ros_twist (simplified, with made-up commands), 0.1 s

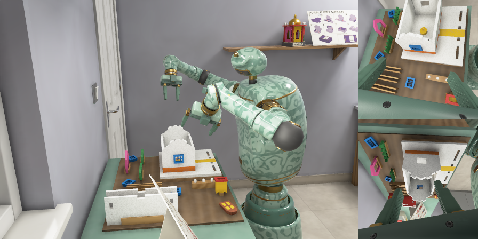R 479 -228 1113, 3 52 -85, -96 -21 -16, 56. L 400 226 1083, 29 -57 -77, -93 0 -36, 110. Base. Camera 549 1469 1479, -6 -96 -28, -100 7 -3

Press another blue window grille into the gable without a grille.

right_twist: {linear: {x: 0.108, y: 0.042, z: -0.083}, angular: {x: -0.23, y: 0.31, z: -0.77}}
right_gripper: {position: 0.056}
left_twist: {linear: {x: -0.072, y: 0.021, z: 0.130}, angular: {x: 0.44, y: -0.21, z: 0.06}}
left_gripper: {position: 0.110}
cmd_vel: {linear: {x: 0.000, y: 0.000}, angular: {z: 0.00}}
